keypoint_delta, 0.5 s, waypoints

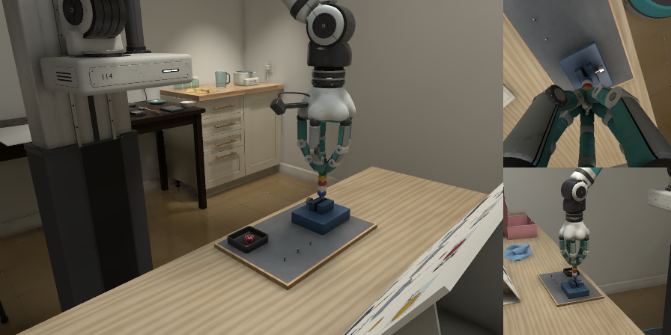R 137 232 687, 0 100 0, 58 0 81, 8, tips 0 -12 147, 11 -4 147, 7 10 147, -7 10 147, -11 -4 147. Camera 368, -1 33 94, 100 2 0

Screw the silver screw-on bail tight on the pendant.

R500500500496499526503499476t500508495i488505493m493490493r507491493l513504493
